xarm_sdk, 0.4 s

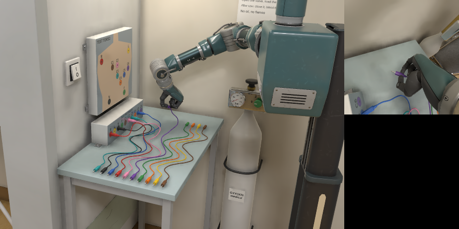R 426 -527 67, 29 -18 -94, -87 -47 -17, 0, tips 18 34 106, 19 55 108, 7 44 63, -10 42 56, -22 41 51. Base. Camera 222 1074 656, 11 -93 -36, -99 -13 4
arm.set_servo_cartesian([425.7, -526.7, 66.7, -169.5, -16.8, -64.9])
arm.set_gripper_position(4)
arm.move_thumb(17.7, 34.4, 106.2)
arm.move_index(18.6, 55.3, 108.3)
arm.move_middle(6.6, 44.5, 62.9)
arm.move_ring(-10.3, 41.8, 56.0)
arm.move_little(-21.7, 41.4, 51.4)
base.move(0.0, 0.0, 0.0)

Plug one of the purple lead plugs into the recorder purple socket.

arm.set_servo_cartesian([444.7, -525.6, 68.1, -164.3, -17.7, -49.0])
arm.set_gripper_position(1)
arm.move_thumb(18.1, 40.7, 102.9)
arm.move_index(19.7, 48.1, 104.6)
arm.move_middle(6.6, 44.5, 63.5)
arm.move_ring(-10.5, 42.1, 55.7)
arm.move_little(-21.3, 41.4, 51.4)
base.move(0.1, 0.0, 0.0)
